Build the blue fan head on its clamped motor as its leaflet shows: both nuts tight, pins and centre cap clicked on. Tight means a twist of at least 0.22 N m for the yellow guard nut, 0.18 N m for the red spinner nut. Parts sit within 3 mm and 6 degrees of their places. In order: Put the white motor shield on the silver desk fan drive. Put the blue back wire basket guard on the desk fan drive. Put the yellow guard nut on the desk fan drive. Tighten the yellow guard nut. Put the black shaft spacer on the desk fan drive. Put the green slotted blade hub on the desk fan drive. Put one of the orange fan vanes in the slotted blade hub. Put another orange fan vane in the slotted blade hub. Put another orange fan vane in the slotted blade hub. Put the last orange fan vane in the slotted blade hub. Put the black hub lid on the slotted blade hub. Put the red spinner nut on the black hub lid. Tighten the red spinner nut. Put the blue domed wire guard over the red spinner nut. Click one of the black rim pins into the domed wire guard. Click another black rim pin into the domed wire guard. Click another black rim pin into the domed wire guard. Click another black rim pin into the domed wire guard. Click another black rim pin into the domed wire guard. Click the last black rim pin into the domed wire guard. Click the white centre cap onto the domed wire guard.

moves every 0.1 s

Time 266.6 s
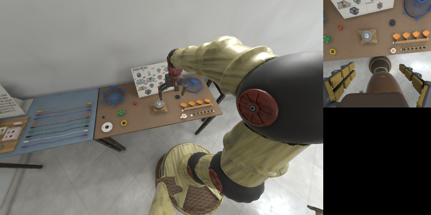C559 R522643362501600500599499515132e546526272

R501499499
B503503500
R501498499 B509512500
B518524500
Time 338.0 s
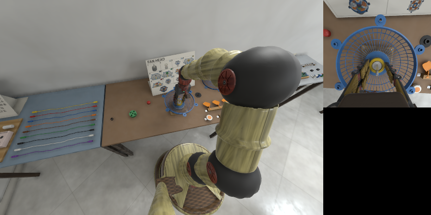C559 R540669370501600500598499522050e547533288

R501499499500558501500
R501499499500558501500
R501499499500559501500
R501499499500559501500
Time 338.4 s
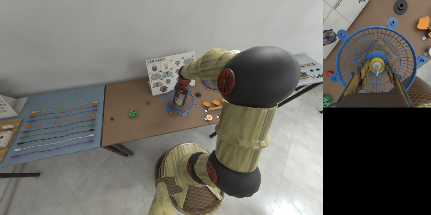C559 R540669370501600500583499444050e547534288

R501499499500559501500
R501499499500559501500
R501499499501559501500
R501499499501559501500
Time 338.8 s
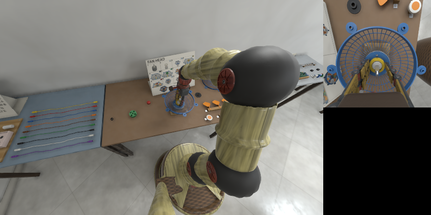C559 R540669369501600499516499401050e547534289

R501499499501558501500
R501499499501556501500
R501499499501542500500
R501499499501527500500
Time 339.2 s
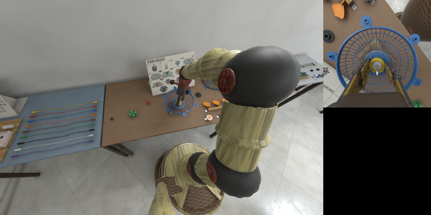C559 R540669369500600499451499413050e547534289

R501499500500518500500
R501499500500517500500
R501499500500516500500
R501499500500516500500
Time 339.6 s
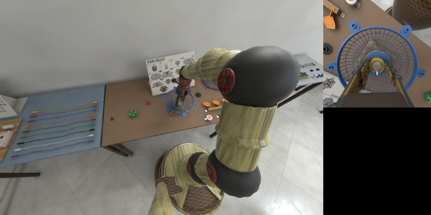C559 R540669370500600500432499426050e547534289

R501499500500516500500
R501499500500515500500
R501499500500510500500
hold
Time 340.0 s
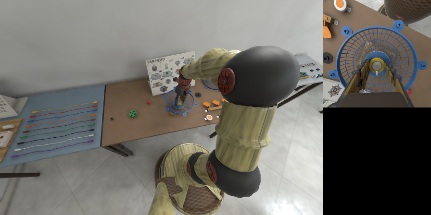C559 R539669370500600500421499438050e547534289

hold
R501499500500504500500
R501499500500505500500
R501499500500505500500
